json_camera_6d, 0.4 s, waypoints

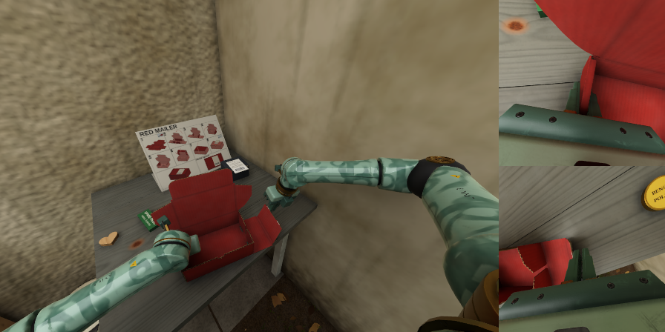R 87 159 637, -25 69 68, 89 -12 44, 4. L -217 274 547, -22 42 88, 92 -22 33, 9. Base. Head -26 34. Camera 557, 0 -83 -55
{"right": {"position": [0.087, 0.159, 0.637], "rotation": [-0.386, -0.717, 0.580, 0.888, -0.120, 0.443], "gripper": 0.004}, "left": {"position": [-0.217, 0.274, 0.547], "rotation": [-0.331, -0.883, 0.332, 0.917, -0.218, 0.334], "gripper": 0.009}, "base": [0.000, 0.000, 0.000], "head": [-0.448, 0.588]}

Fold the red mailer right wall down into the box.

{"right": {"position": [0.060, 0.149, 0.616], "rotation": [-0.375, -0.786, 0.491, 0.831, -0.050, 0.554], "gripper": 0.054}, "left": {"position": [-0.215, 0.276, 0.549], "rotation": [-0.334, -0.888, 0.317, 0.915, -0.224, 0.335], "gripper": 0.000}, "base": [0.000, 0.000, 0.000], "head": [-0.448, 0.588]}
